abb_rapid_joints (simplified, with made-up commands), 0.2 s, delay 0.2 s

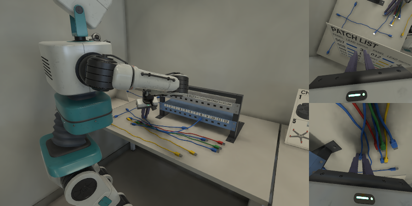R joints 76 10 -106 87 -112 42 15, 453 123 17, 17 47 -86, -94 33 0, 14. L joints 139 91 -121 88 -77 94 135, 414 525 269, 24 -24 -94, -70 -71 0, 23. Torso joints 346. Base. Camera -152 -754 530, 58 73 -36, 78 -62 0
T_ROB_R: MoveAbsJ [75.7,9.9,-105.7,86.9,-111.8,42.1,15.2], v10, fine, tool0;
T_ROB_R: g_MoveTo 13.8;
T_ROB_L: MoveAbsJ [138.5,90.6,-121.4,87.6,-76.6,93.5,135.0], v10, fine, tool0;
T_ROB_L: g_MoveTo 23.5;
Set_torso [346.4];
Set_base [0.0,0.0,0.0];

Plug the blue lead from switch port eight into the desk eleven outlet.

T_ROB_R: MoveAbsJ [77.0,10.6,-104.9,88.1,-110.9,43.3,15.3], v30, fine, tool0;
T_ROB_R: g_MoveTo 0.0;
